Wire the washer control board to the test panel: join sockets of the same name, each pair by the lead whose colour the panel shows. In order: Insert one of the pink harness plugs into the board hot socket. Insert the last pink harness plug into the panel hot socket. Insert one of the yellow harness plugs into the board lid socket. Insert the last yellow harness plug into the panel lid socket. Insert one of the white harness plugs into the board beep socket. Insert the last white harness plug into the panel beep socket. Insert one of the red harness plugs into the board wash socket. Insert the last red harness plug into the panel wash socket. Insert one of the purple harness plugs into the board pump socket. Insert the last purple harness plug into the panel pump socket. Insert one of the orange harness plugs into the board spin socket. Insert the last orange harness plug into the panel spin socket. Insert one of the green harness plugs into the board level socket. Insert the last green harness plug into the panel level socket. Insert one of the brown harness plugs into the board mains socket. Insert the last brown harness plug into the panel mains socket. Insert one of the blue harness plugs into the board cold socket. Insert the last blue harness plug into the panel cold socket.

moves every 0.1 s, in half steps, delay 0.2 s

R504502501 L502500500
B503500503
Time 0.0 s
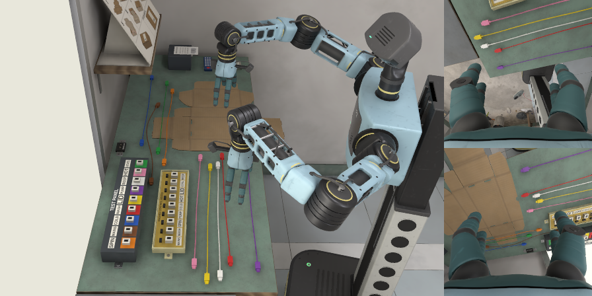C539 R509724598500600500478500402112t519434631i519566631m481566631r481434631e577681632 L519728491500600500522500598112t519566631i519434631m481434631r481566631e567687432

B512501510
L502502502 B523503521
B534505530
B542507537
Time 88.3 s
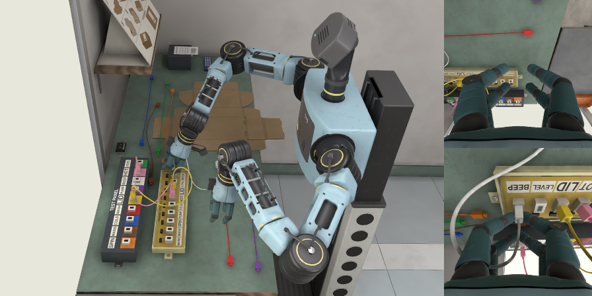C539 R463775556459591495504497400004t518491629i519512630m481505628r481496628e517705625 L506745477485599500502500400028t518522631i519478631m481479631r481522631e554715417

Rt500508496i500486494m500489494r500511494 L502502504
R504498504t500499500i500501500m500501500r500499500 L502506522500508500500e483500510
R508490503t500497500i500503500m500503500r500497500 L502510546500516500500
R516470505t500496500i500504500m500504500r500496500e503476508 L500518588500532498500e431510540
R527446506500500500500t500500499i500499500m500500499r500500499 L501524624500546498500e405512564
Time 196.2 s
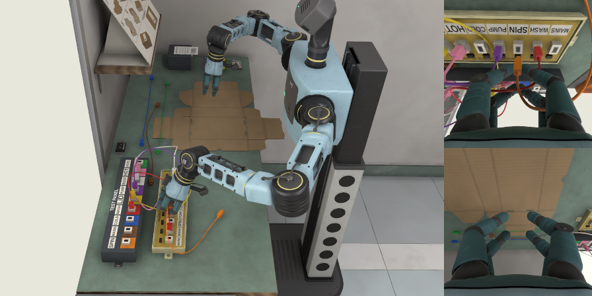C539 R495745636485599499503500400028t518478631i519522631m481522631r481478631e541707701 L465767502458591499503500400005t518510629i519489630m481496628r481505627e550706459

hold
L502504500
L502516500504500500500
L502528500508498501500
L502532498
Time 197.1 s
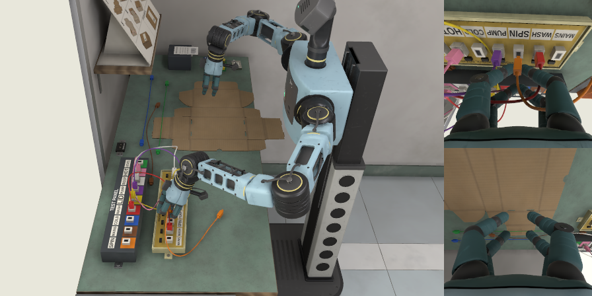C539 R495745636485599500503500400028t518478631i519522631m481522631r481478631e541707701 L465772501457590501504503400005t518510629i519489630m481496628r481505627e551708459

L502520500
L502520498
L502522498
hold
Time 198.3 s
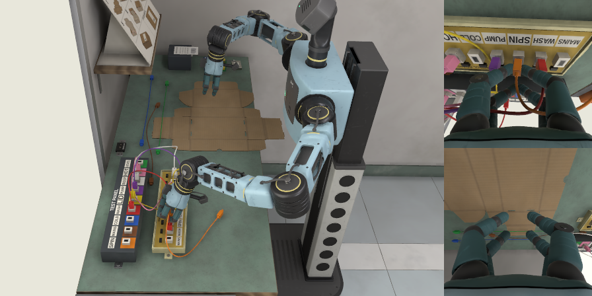C539 R495745637485599499503500400028t518478631i519522631m481522631r481478631e541707701 L465776502458591502504504400004t517509629i519489630m481496628r481505627e550709460

L502506498
L502504498
hold
hold
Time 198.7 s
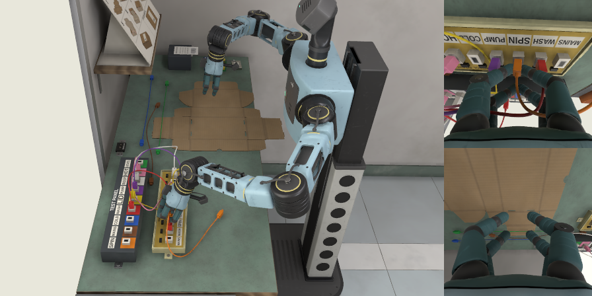C539 R495745637485599499503500400028t518478631i519522631m481522631r481478631e541707701 L465776501458591502504504400005t518509629i519489630m481496628r481505627e550709460

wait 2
L502506498
Lt501479488i500535476m500526481r500474481
L504500498t501495498i500514493m500506497r500494497
L508492497t501507502i500496500m500489503r500511503
L518472498t500509502i500493500m500487503r500513503
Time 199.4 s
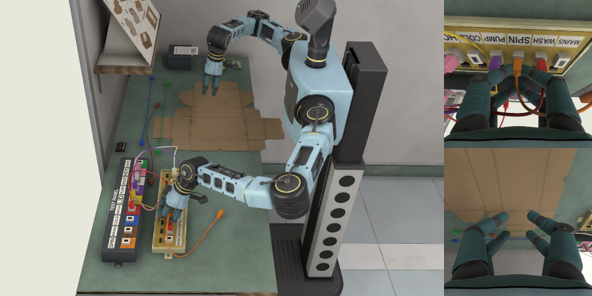C539 R495745637485599499503500400028t518478631i519522631m481522631r481478631e541707701 L464776501458591502504504400005t518509629i519488630m481495628r481505628e550709460

L530448497t500511502i500492501m500487503r500513503
L542420498t500510501i500490501m500489502r500511502
L550400498t500505500i500494500
L560390499t500501500i500497500
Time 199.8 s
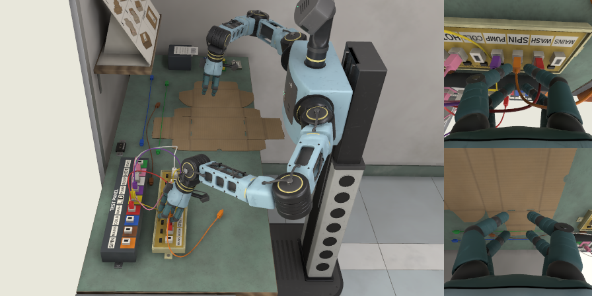C539 R494745636485599500503500400028t518478631i519522631m481522631r481478631e541707701 L467771501458591502504504400022t518519631i519481631m481483631r481517630e554707458

L568386500m500498500
L582402501i500501500
L593426502
L589456502
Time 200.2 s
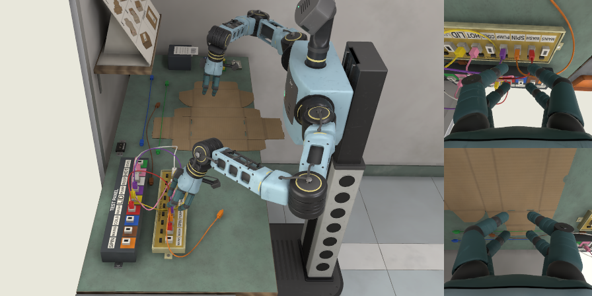C539 R495745637485599500503500400028t518478631i519522631m481522631r481478631e541707701 L476753501457590502504504400029t518522631i519477631m481478631r481522631e564702455

L574478501
L548494502
L526500502
hold
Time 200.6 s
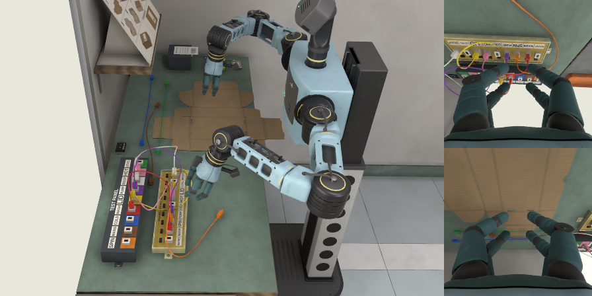C539 R495745637485599500503500400028t518478631i519522631m481522631r481478631e541707701 L489746501457590501504503400028t518522631i519478631m481478631r481522631e574701454

hold
hold
hold
B501504503
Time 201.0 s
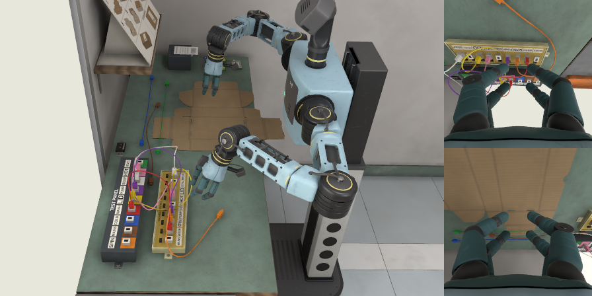C539 R495745637485599500503500400028t518478631i519522631m481522631r481478631e541707701 L491746501458591502504504400028t518522631i519478631m481478631r481522631e575701454

B505516510
B510531520
B514543528
B515546530
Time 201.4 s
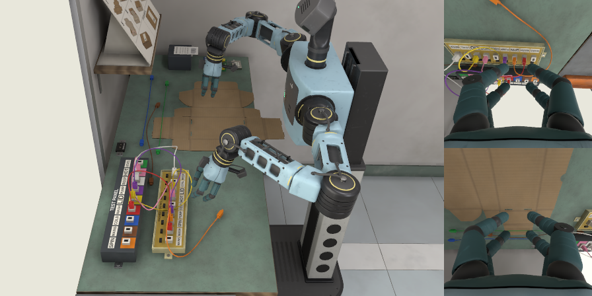C539 R492745629485599498506499400028t518478631i519522631m481522631r481478631e535707693 L492745494458591500507503400028t518522631i519478631m481478631r481522631e577701447

B513540526
B509527517
hold
hold
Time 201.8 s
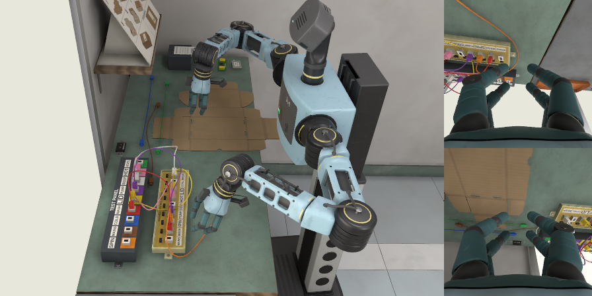C539 R483745601485599499513501401028t518478631i519522631m481522631r481478631e523707672 L494746466458591498514504401028t518522631i519478631m481478631r481522631e583701430

hold
hold
hold
L502504492
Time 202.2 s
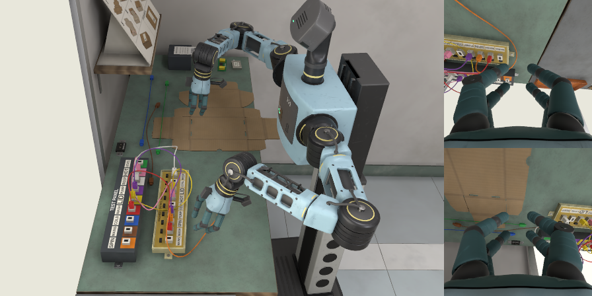C539 R484745604485599498513500401028t518478631i519522631m481522631r481478631e523707672 L494745469458591497514503401028t518522631i519478631m481478631r481522631e583701430

hold
hold
hold
hold
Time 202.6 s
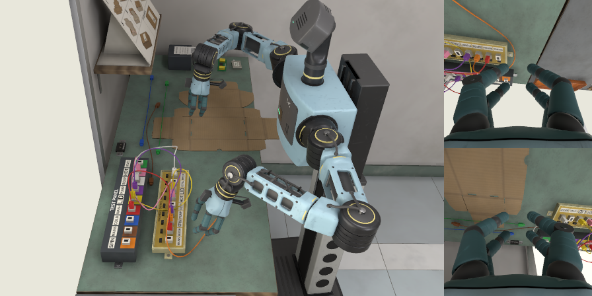C539 R483745602485599498513500401028t518478631i519522631m481522631r481478631e523707672 L494746467458591497514504401028t518522631i519478631m481478631r481522631e583701430

hold
R506504484500510500500
R513508464500524498500
R521516430498548496500
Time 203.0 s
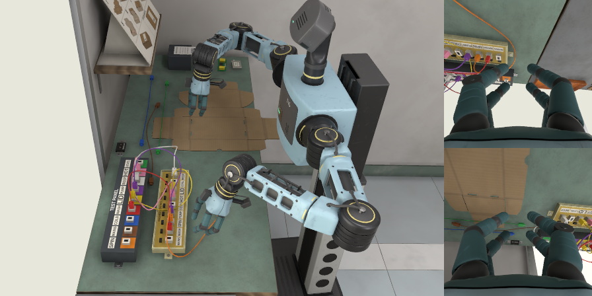C539 R483745602485599498512500401028t518478631i519522631m481522631r481478631e522707672 L494746467458591497514504401028t518522631i519478631m481478631r481522631e583701430

R529524398496568492500
R538528371496586492500e398516391
R544532355498598492500e394498366
R546532347500606492500e402476357
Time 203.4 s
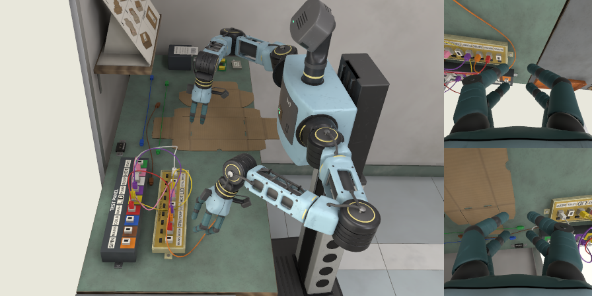C539 R487748589488599501481499402028t518478631i519522631m481522631r481478631e510711661 L494745468458591497514503401028t518522631i519478631m481478631r481522631e583701430

R548534345500608494500e416468343
R546534345502608496500e436482337
R548536345502608498500e454498331 Le498498500
R548534345504610498500e472490330
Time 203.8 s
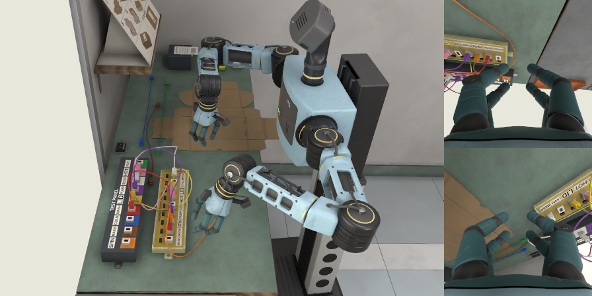C539 R494753564495600507430502428028t518478631i519522631m481522631r481478631e496708636 L494746467458591497514503401028t518522631i519478631m481478631r481522631e583701430

R548536345506610500500e490492328
R546538347506610502500e506494336
R546546355508608504500
R544560373508604504500
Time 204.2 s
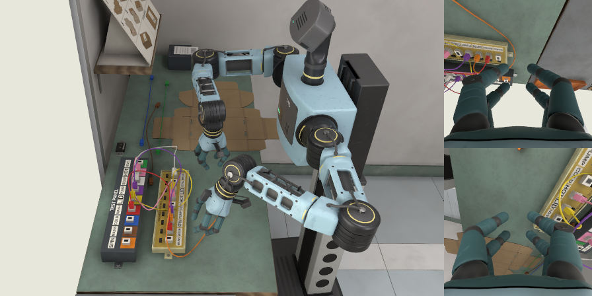C539 R501759540502599513402504480028t518478631i519522631m481522631r481478631e493707608 L494746467458591497514503401028t518522631i519478631m481478631r481522631e583700430

R540570395508596504500
R531568426508578504500
R523560454506556504500
R514540478502534504500
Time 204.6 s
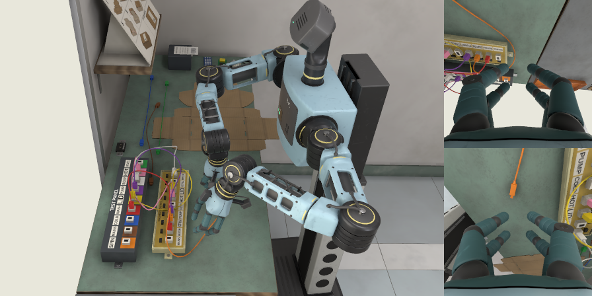C539 R508768521508598517405502532028t518478631i519522631m481522631r481478631e498712588 L494746467458591497514504401028t518522631i519478631m481478631r481522631e583701430

hold
hold
hold
hold
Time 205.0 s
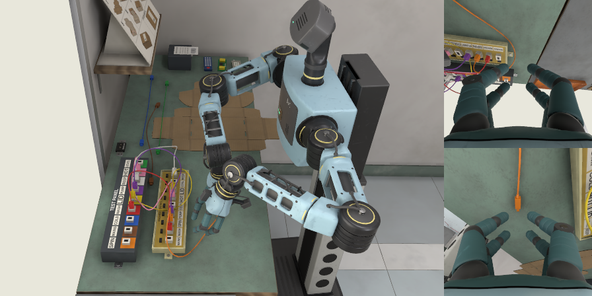C539 R509773518508598517411500546028t518478631i519522631m481522631r481478631e500714585 L494746467458591497514504401028t518522631i519478631m481478631r481522631e583701430

R500502502
R500504502i500499500m500498500r500501500
R502518506502500498500t500504499i500493498m500493498r500507498
R504534510t501500500i500499500m500499500r500501500
R506554516504498496500t500504499i500493498m500493498r500508498
R506566518504498496500t500499501i500502501m500502501r500498501
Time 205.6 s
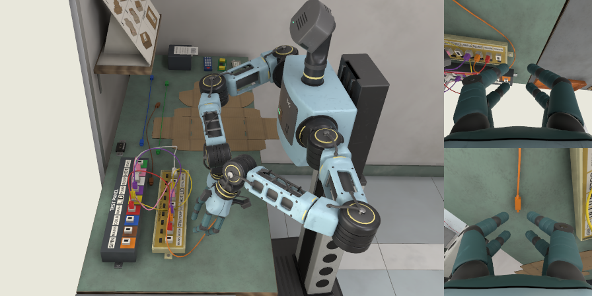C539 R509774519509598518411500546023t518480630i519519630m481519631r481481631e500715585 L494746467458591497514504401028t518522631i519478631m481478631r481522631e583701430

R506562518
R506548514t500503501i500498501m500497501r500503501
R504530508t500505500r500504500
R502516506t500505500i500495500m500495500r500505500
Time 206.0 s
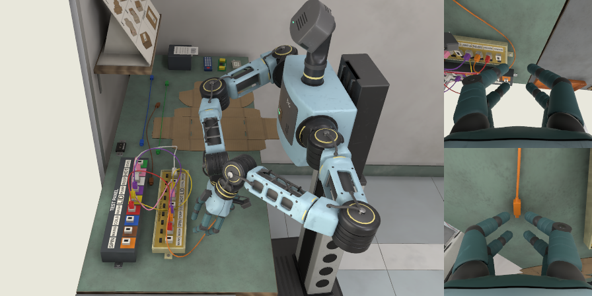C539 R510784521511597520411501545024t518480631i519519631m481519631r481481631e501720586 L494746467458591497514504401028t518522631i519478631m481478631r481522631e583701430

R502508504t500505500i500495500m500495500r500505500
Rt500505500i500495500
Rt500506498i500491497m500491497r500508497
R502504502t500518491i500473486m500474486r500526486
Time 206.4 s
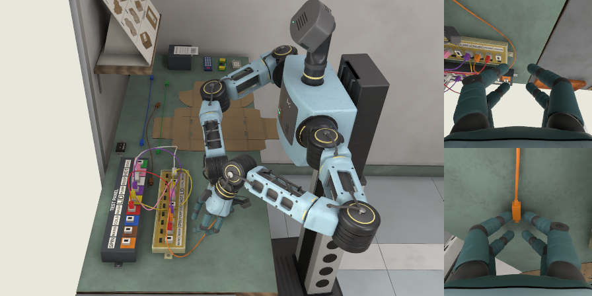C539 R510786521511597520411501545014t518485631i519515631m481513631r481487631e501721586 L494746467458591497514504401028t518522631i519478631m481478631r481522631e583701430

R504492502t500520489i500468482m500470482r500530482
R504476502t500513494i500479490m500484491r500516491e494478498
R502450502498500500500t500509497i500483493m500488494r500511495e490472506
R500430502492498500500t500505499i500489496m500494498r500505498e484464516
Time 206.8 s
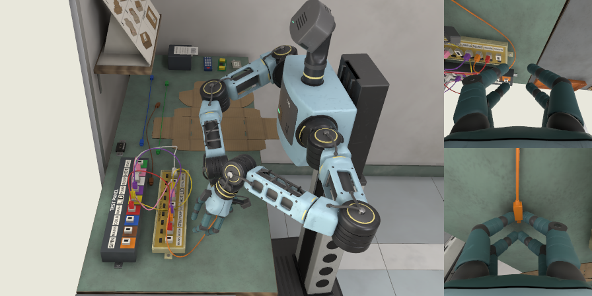C539 R510786522511597520411501546006t518490629i519512630m481505629r481495628e501720587 L494746467458591497514504401028t518522631i519478631m481478631r481522631e583701430

R500422504478494500500t500504499i500491497m500496499r500504499
R498424504464488501500t500506498i500490497m500494498r500506498
R496434506446482501500t500507497i500489496m500493497r500506497
R494444508432478501500 L502498504500502500500
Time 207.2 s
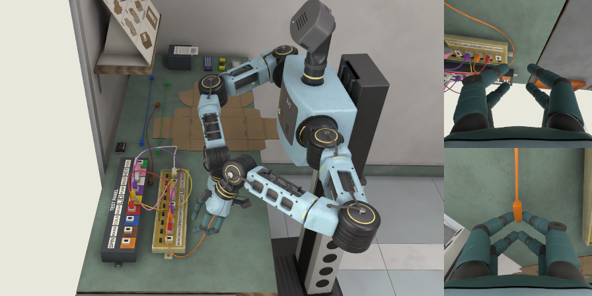C539 R510775521510599513410503544007t518489631i519512631m481506629r481494629e497715592 L494746467458591497514504401028t518522631i519478631m481478631r481522631e583700430

R492452508422476501500 L506488514498514498500
R492454508418474503500t500506498 L512472530496530494500
R492456508416474505500 L521446554494558490500
R492458506416476507500e524544638 L531424576494584486500
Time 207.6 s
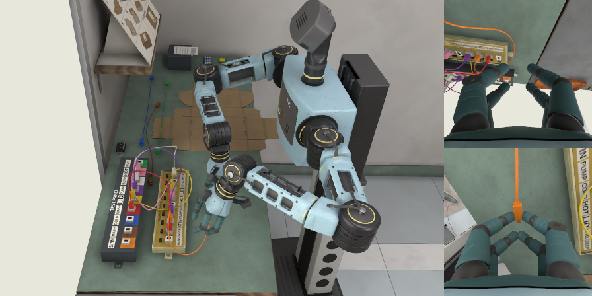C539 R509766521510597478406516529007t518489630i519512631m481506629r481494629e494718612 L495745468458591499511503401028t518522631i519478631m481478631r481522631e583700429

R492460506416478511500t500505498i500490496m500495497r500505498e536544631 L537406595494606486500
R492460506414482515500i500491496 L540396605496620488500
R494462506414484519500m500496498r500504498 L542392611500628494500
R494464506414484519500m500495498 L542394615504630498500
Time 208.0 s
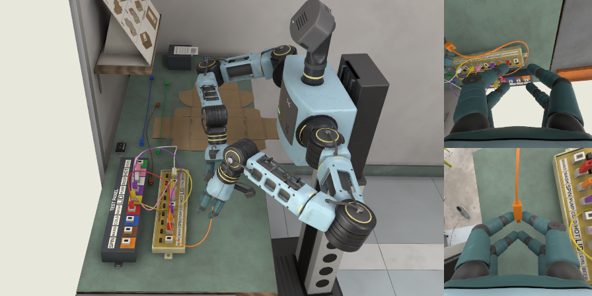C539 R507759521512578439402521508007t518489631i519512631m481506629r481494629e499725633 L499733480467594512467501406028t518522631i519478631m481478631r481522631e576699429

R494464504418486521500t500506498r500505498 L536414619510628504500
R492468504422488519500i500490496m500494497r500506497 L528438618512620508500e406480521
R492476502436492515500t500507497m500493497 L516468604514598508500
R490484502452496511500 L509488582512572508500
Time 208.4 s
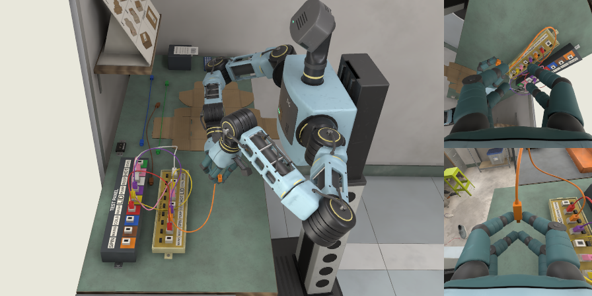C539 R507751521513545411401510491007t518489631i519512631m481506629r481494629e508732646 L505717498483593531414502448028t518522631i519478631m481478631r481522631e562696431

R494492500m500494497 L505500552510544504500
R498496500486500504500i500489495m500493497r500507497 L504504528
Rt500504499i500492497m500496499r500504499
R502502500t500502499i500495498m500499500r500501500
